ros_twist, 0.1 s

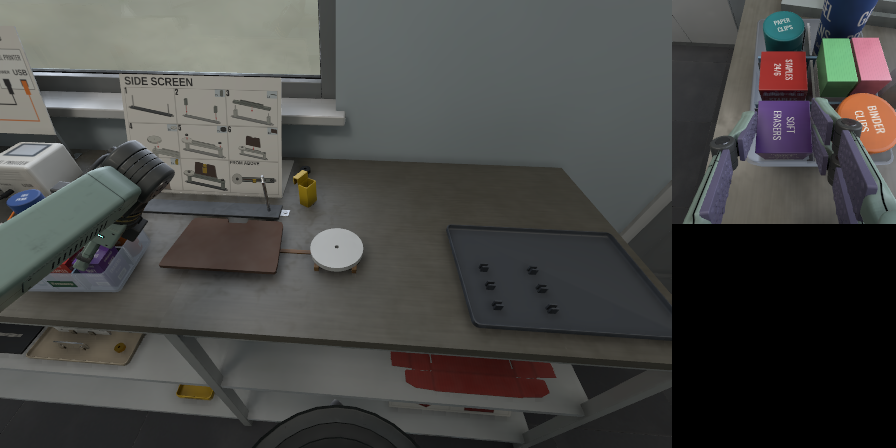R 603 461 87, 0 70 -72, 100 -1 -1, 49. Base. Head 0 44. Camera 238 0 509, 72 0 -69, 0 -100 0

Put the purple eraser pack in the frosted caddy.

twist: {linear: {x: 0.000, y: 0.004, z: -0.003}, angular: {x: 0.00, y: 0.00, z: 0.00}}
gripper: {position: 0.060}
cmd_vel: {linear: {x: 0.000, y: 0.000}, angular: {z: 0.00}}
head: {pan: 0.00, tilt: 0.00}
